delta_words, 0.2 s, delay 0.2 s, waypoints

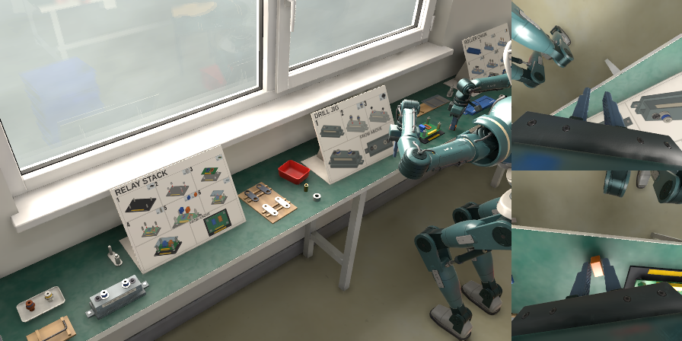R 939 1208 1907, -1 100 1, -57 0 -82, 22. L 571 1099 1527, 0 100 0, -98 0 18, 24. Base. Camera 1229, 0 61 79, 100 0 0

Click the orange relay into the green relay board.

R up 3 tipaway 0 close 16 B500500500
